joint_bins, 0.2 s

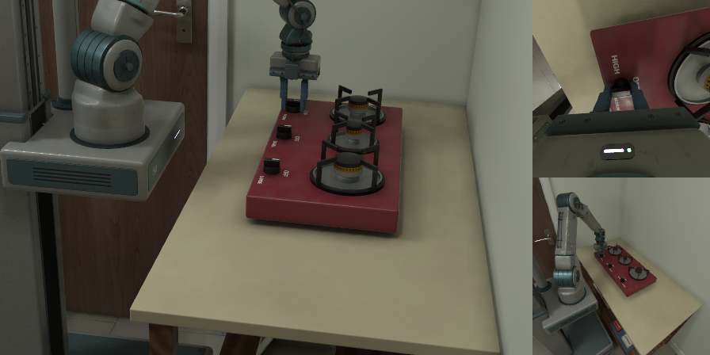R joints -58 32 -22 114 19 37 -61, 413 300 900, 1 0 -100, 100 -8 1, 34. Torso joints 526. Base. Camera 598 -1651 1627, -11 90 -42, 99 14 3

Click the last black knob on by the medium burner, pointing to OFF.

128 127 128 128 127 129 128 0 128 128 128 128
